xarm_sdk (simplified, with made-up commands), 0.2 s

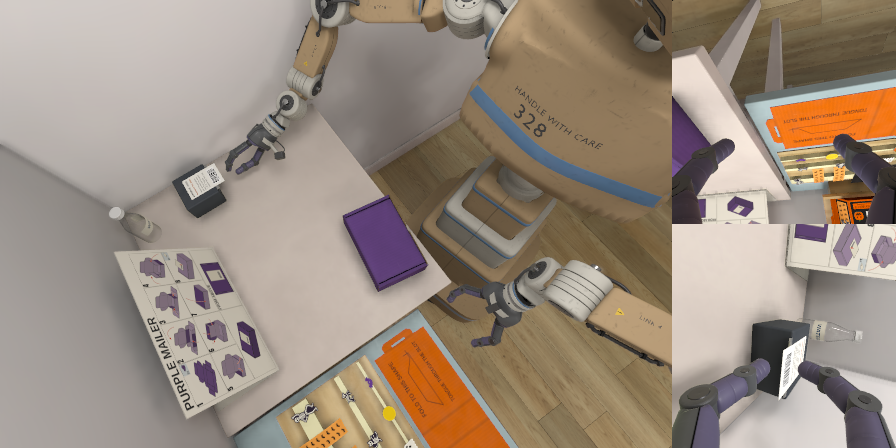R 506 -610 89, 90 -17 -40, 40 -5 91, 25, tips 0 -21 146, 0 21 147. L 419 98 94, 46 -19 -86, 40 92 1, 90, tips 0 54 146, 0 -53 147. Base. Camera 627 -23 971, -20 -28 -94, -68 73 -7
right.set_servo_cartesian([505.8, -610.0, 89.4, 113.8, 1.7, 79.7])
right.set_gripper_position(169)
right.move_thumb(0.0, -21.1, 146.5)
right.move_index(0.0, 20.5, 147.0)
left.set_servo_cartesian([418.7, 97.7, 94.4, 179.6, 30.2, 156.5])
left.set_gripper_position(609)
left.move_thumb(0.0, 53.5, 146.1)
left.move_index(0.0, -53.5, 146.6)
base.move(0.0, 0.0, 0.0)

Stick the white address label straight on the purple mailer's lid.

right.set_servo_cartesian([506.8, -641.3, 87.3, 112.0, -0.1, 75.7])
right.set_gripper_position(172)
right.move_thumb(0.0, -21.2, 146.5)
right.move_index(0.0, 20.1, 146.9)
left.set_servo_cartesian([418.8, 97.6, 94.3, 179.7, 30.3, 156.5])
left.set_gripper_position(607)
left.move_thumb(0.0, 52.9, 146.1)
left.move_index(0.0, -53.9, 146.7)
base.move(0.2, 0.1, 0.0)
